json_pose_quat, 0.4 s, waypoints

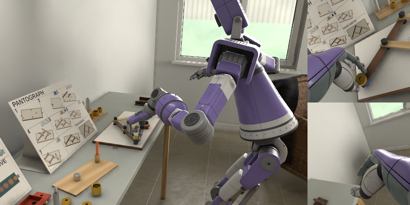R 395 -483 1001, 79 21 -58, 25 -97 0, 19, tips 15 23 124, 15 71 126, 7 44 74, -10 40 66. L 430 271 869, 0 0 -100, -93 -38 0, 5, tips -2 -31 124, 32 -60 125, 7 -44 70, -10 -41 62. Base. Camera -103 1367 1422, 36 -88 -30, -92 -39 4
{"right": {"position": [0.395, -0.483, 1.001], "rotation": [0.060, -0.881, -0.111, -0.456], "gripper": 0.019, "thumb": [0.015, 0.023, 0.124], "index": [0.015, 0.071, 0.126], "middle": [0.007, 0.044, 0.074], "ring": [-0.010, 0.040, 0.066]}, "left": {"position": [0.430, 0.271, 0.869], "rotation": [0.001, 0.830, -0.558, 0.000], "gripper": 0.005, "thumb": [-0.002, -0.031, 0.124], "index": [0.032, -0.060, 0.125], "middle": [0.007, -0.044, 0.070], "ring": [-0.010, -0.041, 0.062]}, "base": [0.000, 0.000, 0.000]}

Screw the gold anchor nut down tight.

{"right": {"index": [0.015, 0.071, 0.125], "middle": [0.007, 0.043, 0.073]}, "left": {"position": [0.429, 0.271, 0.869], "rotation": [0.002, 0.830, -0.558, 0.000], "gripper": 0.020, "thumb": [0.016, -0.022, 0.124], "index": [0.015, -0.069, 0.125], "ring": [-0.010, -0.041, 0.061]}}
